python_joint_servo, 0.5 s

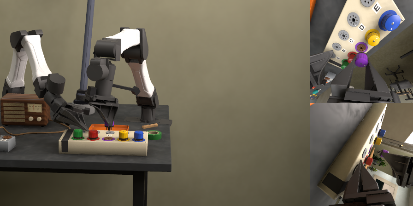R joints 45 30 112 -28 83 61, 415 136 59, 55 73 -41, -12 56 82, 0. L joints 10 35 59 78 82 -44, 479 236 113, 11 -16 -98, 81 59 0, 30. Camera 2119 641 618, -96 -15 -25, -16 99 2
right.servo_j([0.783, 0.528, 1.952, -0.485, 1.447, 1.069])
right.gripper.move(0.000)
left.servo_j([0.169, 0.615, 1.033, 1.354, 1.436, -0.761])
left.gripper.move(0.030)

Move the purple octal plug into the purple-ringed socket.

left.servo_j([0.174, 0.615, 1.088, 1.315, 1.435, -0.789])
left.gripper.move(0.025)
